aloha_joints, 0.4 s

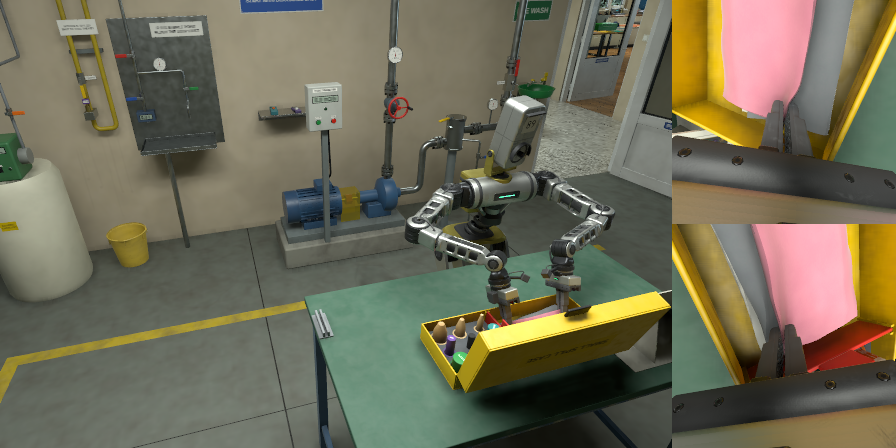R joints 86 54 -90 94 -104 64 -48, 560 -260 51, 42 11 -90, 91 0 42, 4. L joints 87 7 -92 75 -113 73 -19, 557 -45 51, 42 -10 -90, -91 0 -42, 5. Torso joints 365. Base. Camera 1458 -1076 1037, -84 22 -49, 26 96 -2
[1.524, 0.117, -1.602, 1.313, -1.980, 1.277, -0.328, 0.04, 1.505, 0.946, -1.572, 1.644, -1.821, 1.120, -0.846, 0.04, 0.365, 0.000, 0.000, 0.000]

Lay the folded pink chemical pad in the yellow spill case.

[1.520, 0.116, -1.601, 1.312, -1.972, 1.280, -0.329, 0.01, 1.503, 0.945, -1.574, 1.642, -1.811, 1.129, -0.851, 0.01, 0.365, 0.000, 0.000, 0.000]
